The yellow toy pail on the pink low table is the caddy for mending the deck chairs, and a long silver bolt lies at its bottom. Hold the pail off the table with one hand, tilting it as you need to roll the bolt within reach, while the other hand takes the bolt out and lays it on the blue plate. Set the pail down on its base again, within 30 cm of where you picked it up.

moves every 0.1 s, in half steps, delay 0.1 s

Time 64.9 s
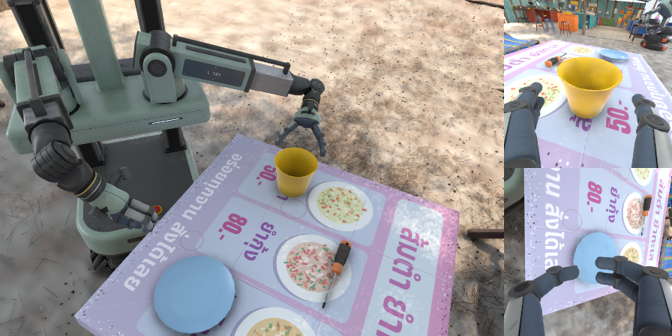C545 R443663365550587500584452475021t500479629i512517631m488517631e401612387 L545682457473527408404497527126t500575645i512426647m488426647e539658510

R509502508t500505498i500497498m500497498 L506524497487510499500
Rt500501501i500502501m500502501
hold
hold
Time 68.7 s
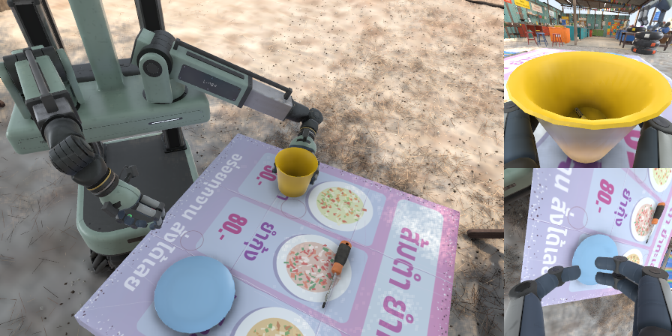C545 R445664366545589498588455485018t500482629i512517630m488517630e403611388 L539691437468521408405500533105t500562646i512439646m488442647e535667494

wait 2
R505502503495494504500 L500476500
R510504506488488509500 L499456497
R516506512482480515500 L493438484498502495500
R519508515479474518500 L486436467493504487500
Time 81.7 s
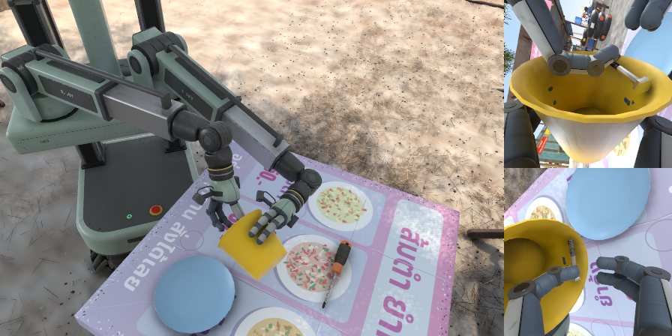C545 R491675371514589457433540562021t500480630i512519631m488519631e460620409 L506670357439504421486598516103t500562645i512441646m488444647e524659420

R522506478499498497500
R527510472
R526512473
R519514478500498500500
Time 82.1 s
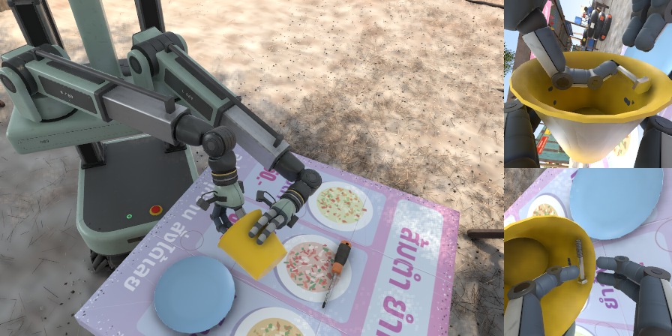C545 R495677367515589457432541562021t500480630i512519631m488519631e464622405 L506670357439504421486598516103t500562645i512441646m488444647e524659420

R512514484500498500500
R506510490
hold
hold
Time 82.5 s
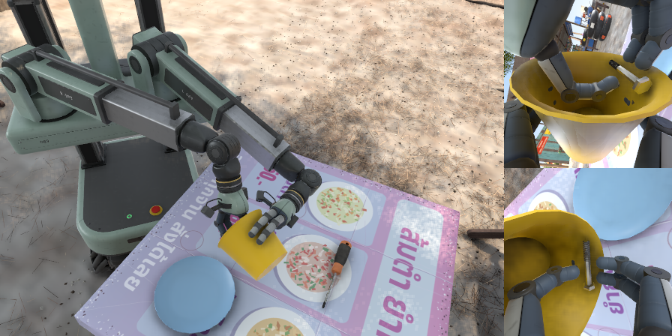C545 R497679365515589457432540561021t500480630i512519631m488519631e465623403 L506670357439504421486598516103t500562645i512441646m488444647e524659420

Rt500506500i500495500m500495500
hold
Ri500495500m500495500
Rt500503500i500495500m500495500
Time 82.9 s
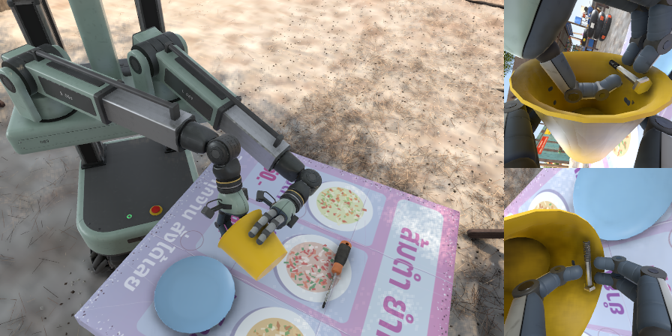C545 R497679365515589457432541561013t500485630i512515631m488515631e465624403 L506670357439504421486598516103t500562645i512441646m488444647e524659420

Rt500503500i500495500m500495500
Rt500503500i500495500m500495500
Rt500504500i500495500m500495500
Rt500499500i500495500m500495500
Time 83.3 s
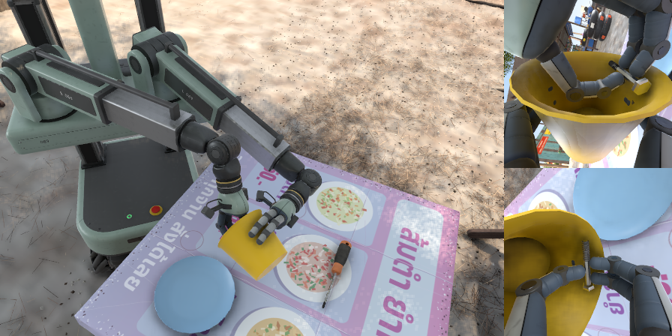C545 R497679365515589457432541561004t500488630i512509631m488509631e465624403 L506670357439504421486598516103t500562645i512441646m488444647e524659420

Rt500501498i500499499m500499499
Rt500503497i500498498m500498498
Rt500506496i500498497m500498497
hold
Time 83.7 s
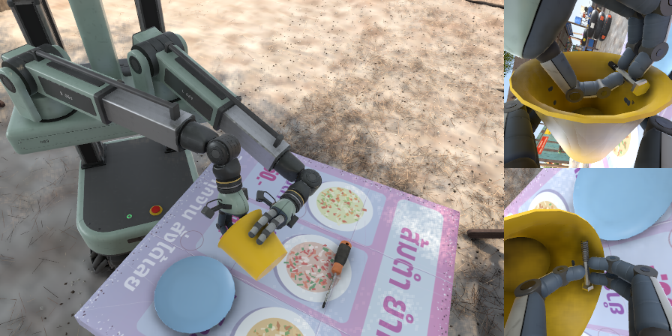C545 R497679365515589457432541561003t500488629i512508630m488508630e465624403 L506670357439504421486598516103t500562645i512441646m488444647e524659420

Ri500496498m500496498
Rt500505498
hold
hold
hold
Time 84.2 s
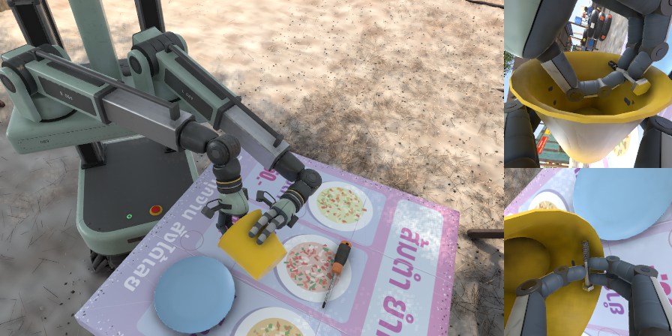C545 R497679365515589457432541561002t500489629i512508630m488508630e465624403 L506670357439504421486598516103t500562645i512441646m488444647e524659420

hold
hold
R499498502
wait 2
R497492505
R492486509
R489482515
R485480519
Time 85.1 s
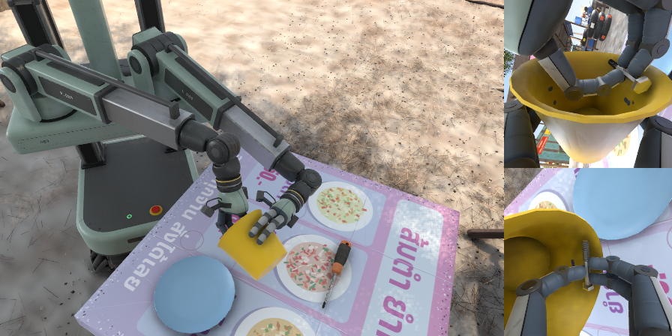C545 R496679366515589457432541561002t500489629i512508630m488508630e465623404 L506670357439504421486598516103t500562645i512441646m488444647e524659420

R479480525
R472478530
R467478534
R467480534
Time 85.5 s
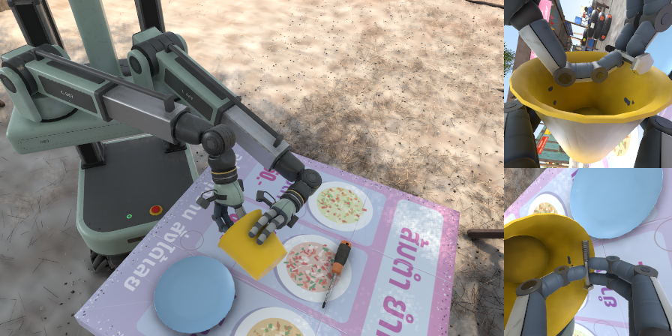C545 R493675370515589457432541561002t500489629i512508630m488508630e462621407 L506670357439504421486598516103t500562645i512441646m488444647e524659420

R476486523
hold
hold
hold
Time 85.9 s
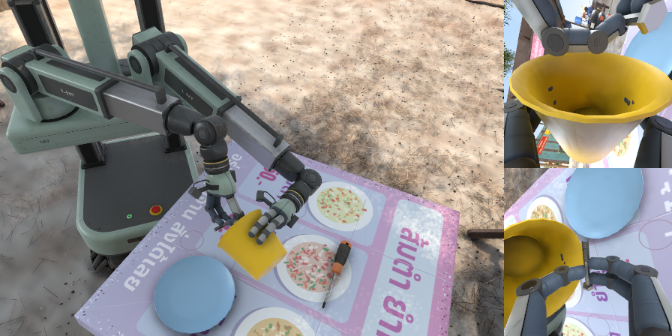C545 R489673374515589457432541561002t500489629i512508630m488508630e457619412 L506670357439504421486598516103t500562645i512441646m488444647e524659420

hold
R485496510503504499500 L515502481
R472496517504510497500 L532508467
R469500506510522494500 L546510484506496510500
R474508485514532492500 L547512519513492521500
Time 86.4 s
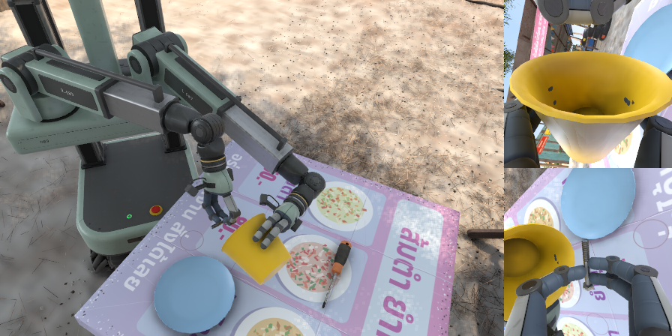C545 R486673376514590459436540565002t500489629i512508630m488508630e455618413 L510671354440504420485597517103t500562645i512441646m488444647e528660417

R479514468517540491500 L543508558520488530500
R482516462518542489500 L536506582524486534500
R483518461518542489500 L531502595525486537500
R484518459519544490500 L528502601525486537500
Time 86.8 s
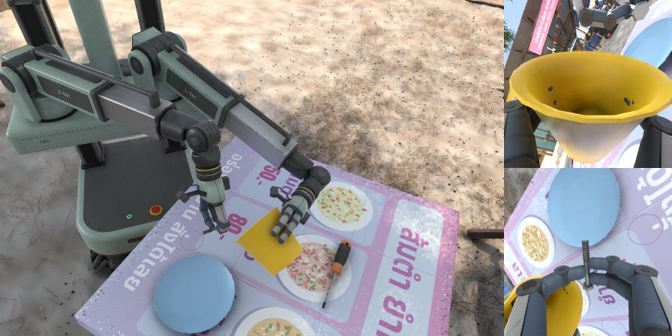C545 R483675371511593464453537580002t500489629i512508630m488508630e454619407 L516672363444504417468591526103t500562645i512441646m488444647e530661425

R482518458519544490500 L528504601525486537500
R481518460519544490500 L528504601525486537500
R481518460518542489500 L528502601525486537500
R481518460517542491500 L529502599525486537500
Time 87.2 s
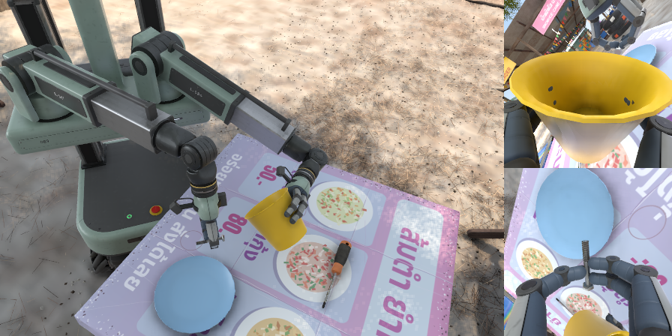C545 R480679364508596472478529593002t500489629i512508630m488508630e454620397 L521673381451505413447577535103t500562645i512441646m488444647e530661442

R481518460517542491500 L529502599525486537500
R483518461518542489500 L529502599525486537500
R481518460518542489500 L528502601525486537500
R481518460519542490500 L528502601525486537500
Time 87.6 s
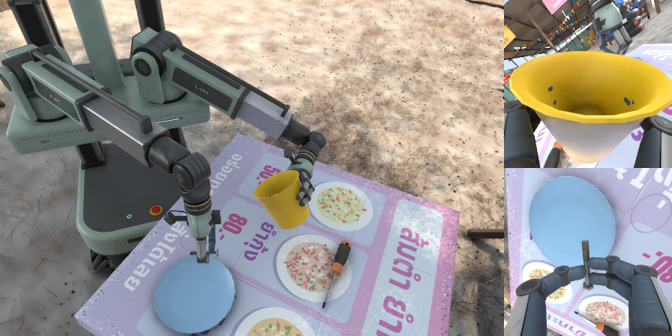C545 R476683357508598481506518598002t500489629i512508630m488508630e452622384 L528674400458508410426555540103t500562645i512441646m488444647e531660462

R481518460519542490500 L528502601525486537500
R481518460518544489500 L529502599525486537500
R481518460518544489500 L529500599525486537500
R481520460518542489500 L529500599525486537500
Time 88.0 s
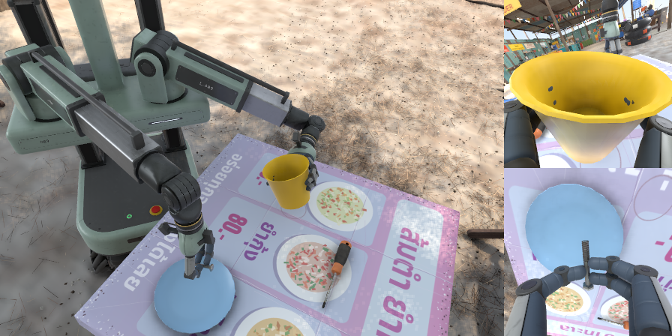C545 R474686351510599489529508595002t500489629i512508630m488508630e450624376 L532675415463512408414534539103t500562645i512441646m488444647e532659474

R483528461517540491500 L529500599526486535500
R484540463517538491500 L528504594524488534500
R489554475510526494500t500504498 L523516577519490527500
R493562487506514497500 L517526555513492521500
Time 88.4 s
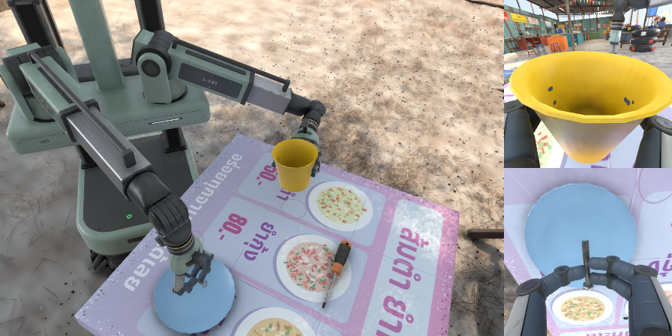C545 R471693344514599496552496585002t500489629i512508630m488508630e445630365 L538676433467519407406507535103t500562645i512441646m488444647e534656490

R497546496 L509524533
R498524499 L504514514504498505500
hold
hold
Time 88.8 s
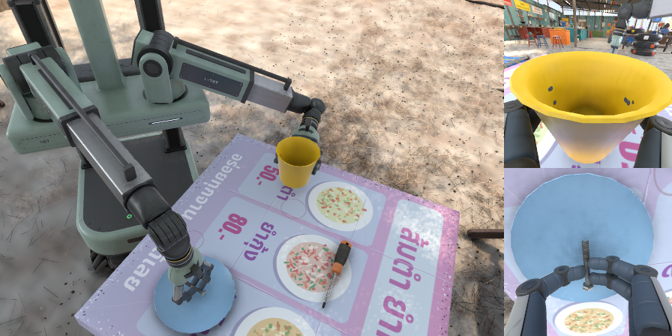C545 R471699344514599497554495584002t500489629i512508630m488508630e445636364 L539680437468521407406501533103t500562645i512441646m488444647e535658494

hold
R500510500
R500522500
R501530498
R501528498t500503499i500497498m500497498
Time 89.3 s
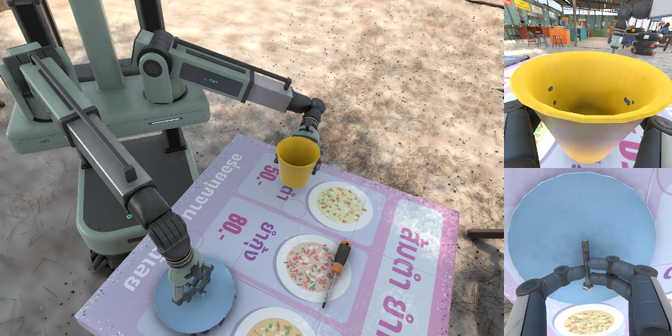C545 R471701344514599497554495584002t500489629i512508630m488508630e445637364 L539680437468521408406501533103t500562645i512441646m488444647e535658494

R500518500t500501499i500499499m500499499
Rt500499500i500501500m500501500
Rt500497500i500503500m500503500
R498498499t500495500i500505500m500505500
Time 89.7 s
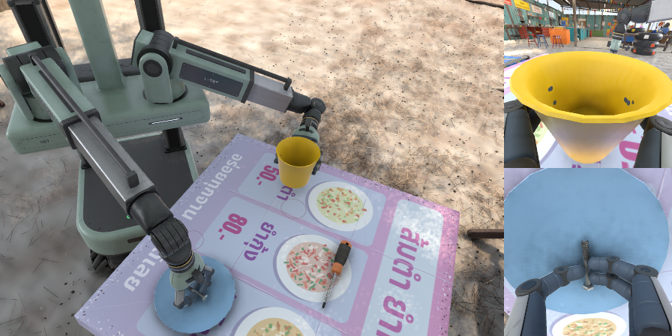C545 R471705344514599497554495584004t500488630i512509630m488509630e445640364 L539680437468521408406501533103t500562645i512441646m488444647e535658494

Rt500492500i500510500m500510500
hold
hold
hold
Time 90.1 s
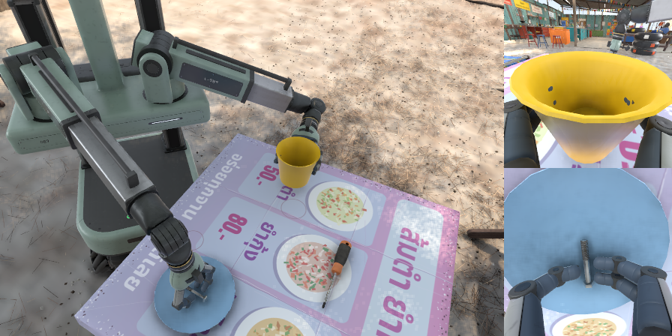C545 R471704344514599497554495584020t500480630i512518630m488518630e445640364 L539680437468521408406501533103t500562645i512441646m488444647e535658494

hold
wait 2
R500486500 L497518501
R500470500 L497538501502500501500
R496452503 L499548502
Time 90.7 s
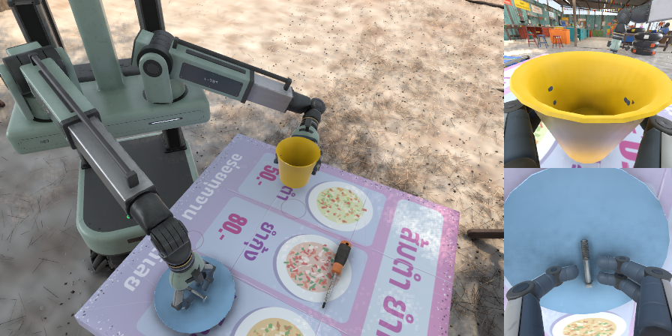C545 R471704344514599497554495584023t500479630i512519630m488519630e445640364 L539681437468521408406501533103t500562645i512441646m488444647e535659494

R493438508 L499546502
R483428518 L499538502
R472418530 L498528499t500493502i500507501m500505501
R461412540 L498516499500500500500t500498500i500502500m500502500
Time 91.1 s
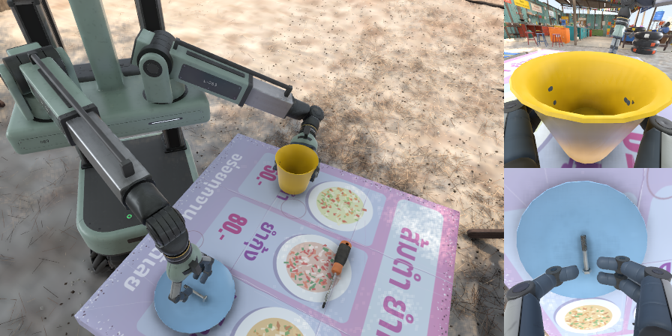C545 R469693346514599497554495584023t500479630i512519630m488519630e443629367 L539689438468521408406500533103t500562645i512441646m488444647e536666494

R457408545 Lt500501500i500499500m500499500
R459416541 Lt500503500i500497500m500497500
R467432534 Lt500501500i500500501m500499500
R478458522 Lt500502500i500498500m500498500
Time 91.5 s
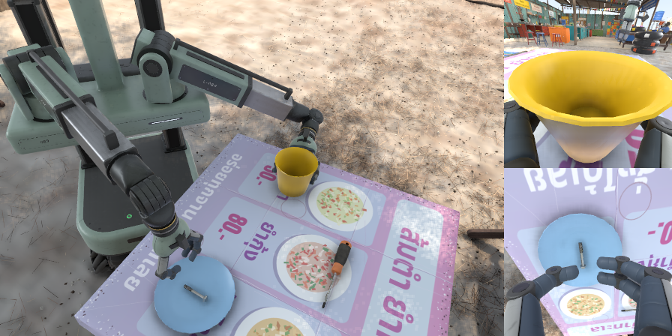C545 R463678353514599497554495584023t500479630i512519630m488519630e436617374 L539691438468521408406501533109t500565645i512438646m488441647e536667494

L500498500t500508500i500492500m500490500
Lt500512500i500489500m500485500
Lt500508500i500490500
hold
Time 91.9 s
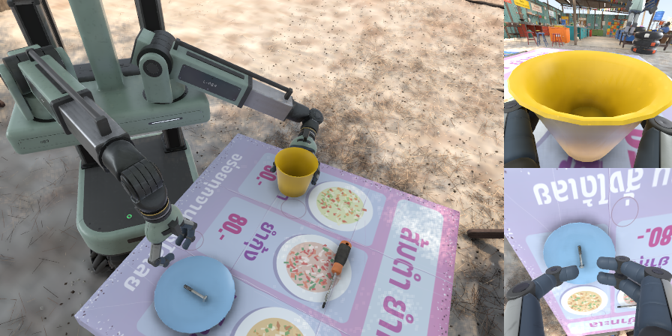C545 R461675355514599497554495584023t500479630i512519630m488519630e435615375 L539691438468521408406500533126t500575645i512429646m488429647e536667494

Lt500499501
hold
hold
hold
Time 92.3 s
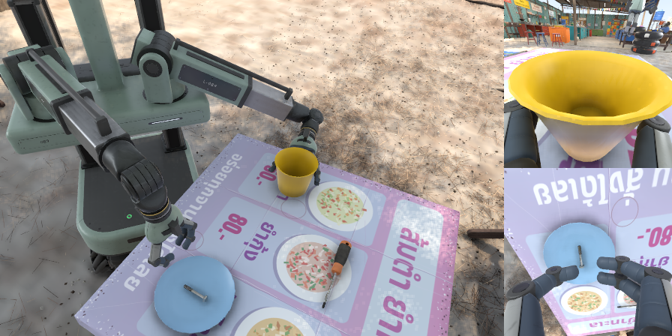C545 R461675355514599497554495584023t500479630i512519630m488519630e435615375 L539691438468521408406500533126t500575646i512426646m488426646e536667494

L505496519
L515492543
L524486571
L531476588
L531460595
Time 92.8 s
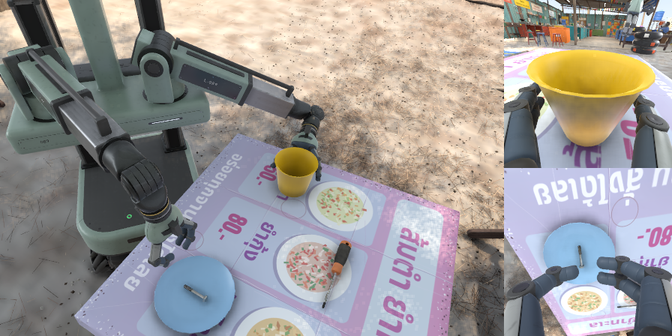C545 R461675355514599497554495584023t500479630i512519630m488519630e435615375 L541690444468521408405501533126t500575646i512426646m488426646e538667499

L530446590
L526442576
L520450559
L512466536
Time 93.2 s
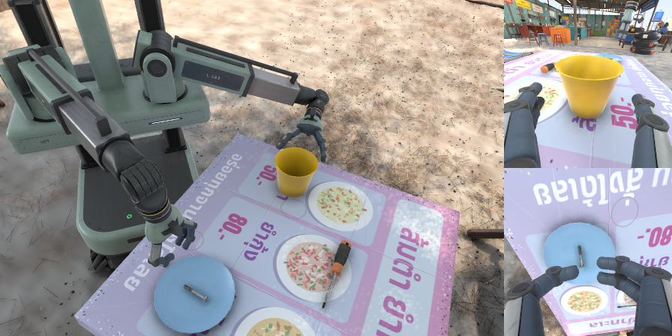C545 R461675355514599497554495584023t500479630i512519630m488519630e435615375 L547683459468521408405501533126t500575646i512426646m488426646e543661511

L505482516
hold
hold
hold
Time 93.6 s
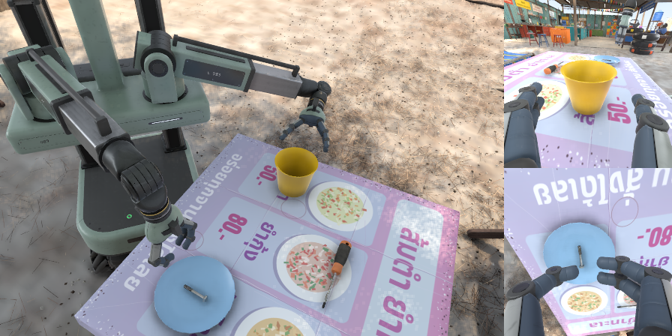C545 R461675355514599497554495584023t500479630i512519630m488519630e435615375 L548679464468521408406500533126t500575646i512426646m488426646e544657515

hold
hold
hold
hold
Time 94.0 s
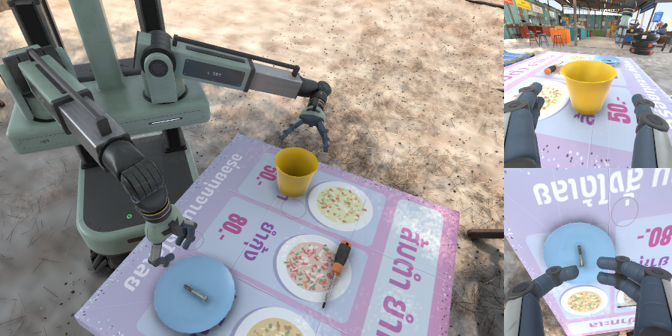C545 R461675355514599497554495584023t500479630i512519630m488519630e435615375 L548679464468521408406500533126t500575646i512426646m488426646e544658515

hold
hold
hold
hold
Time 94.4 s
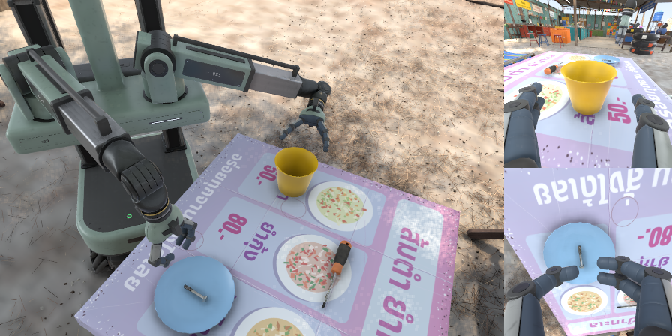C545 R461675355514599497554495584023t500479630i512519630m488519630e435615375 L548679464468521408406500533126t500575646i512426646m488426646e544658515

done
